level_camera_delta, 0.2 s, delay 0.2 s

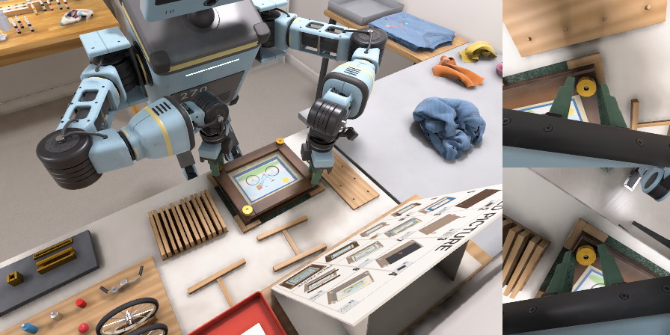R -106 648 574, 0 100 1, 25 0 97, 33. L 170 647 539, 0 100 1, 5 1 -100, 33. Base. Camera 706, -1 75 66, 100 1 0

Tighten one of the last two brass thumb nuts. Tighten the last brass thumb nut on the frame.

R500500500500447500487 L500500500499448500487 B500500500
